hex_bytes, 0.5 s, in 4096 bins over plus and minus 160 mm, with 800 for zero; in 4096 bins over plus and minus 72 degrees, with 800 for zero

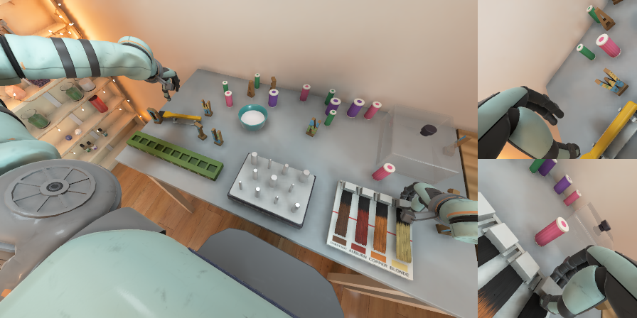R 419 505 146, 9 99 -4, 38 0 93, 17, tips 13 24 104, 17 54 105, 3 54 105. L -259 403 521, -20 98 5, -27 -1 -96, 39, tips 13 -14 105, 18 -65 105, 3 -65 105. Base. Head 28 52. Camera 1344, -5 86 52, 100 6 0

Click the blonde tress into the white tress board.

7F481483A7ED8BB7FFF888008008008008008008008008008058027FC80080080084A800800800800800800800800800800800800800800
